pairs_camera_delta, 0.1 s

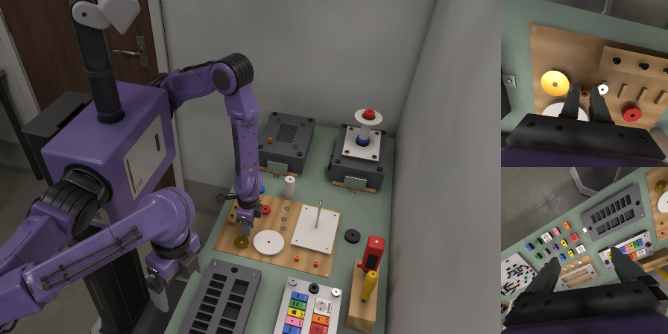R -140 231 820, -1 75 67, 55 -55 62, 94. L -9 203 1381, -1 75 66, 28 -64 72, 22. Base. Camera 1092, 1 -75 -66

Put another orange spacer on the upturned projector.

R: position x=+0 y=+0 z=+0 | L: position x=+0 y=+0 z=+0 grip=-22 | base forward=+0 left=+0 turn_left=+0.0
